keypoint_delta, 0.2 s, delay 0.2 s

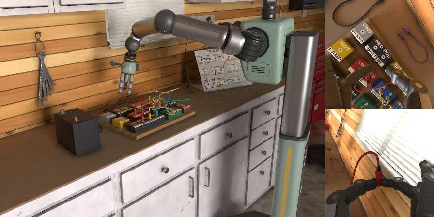R 180 244 2199, -100 8 -3, -7 -57 82, 5, tips 0 -13 128, 23 83 143, 0 10 130, -23 84 143. L -210 461 1673, -24 96 14, -5 -16 99, 24, tips 0 22 145, 23 -98 133, 0 -20 147, -23 -102 129. Base. Camera 658, -1 33 94, 100 2 0

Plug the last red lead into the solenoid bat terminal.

R546502425499486492499492484t500508496i500500500m500486492r500505497 L500499499501500506501502497t500501500i500496496m500500500r500500500 B500500500
